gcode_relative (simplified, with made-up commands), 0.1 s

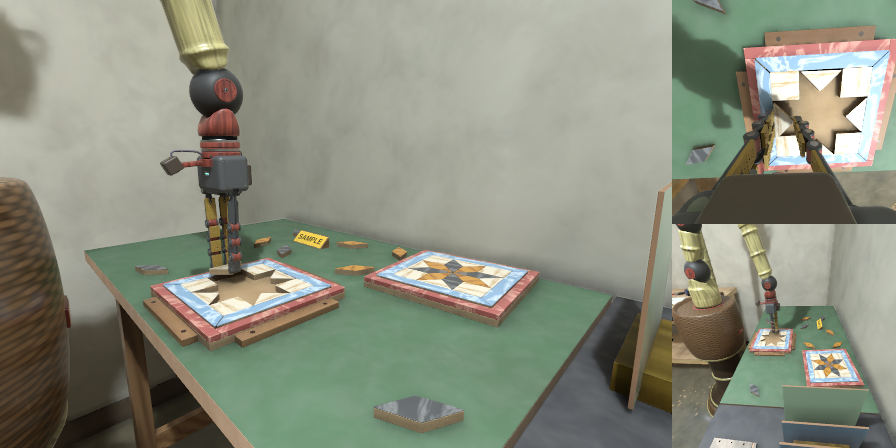R 434 -5 874, 0 0 -100, 6 -100 0, 30. Camera 206 -588 1059, 62 76 -20, 77 -63 0

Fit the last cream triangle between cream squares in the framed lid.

G91 G1 X-0.1 Y0.1 Z-1.9 A0.0 B0.0 C0.3 S27.3
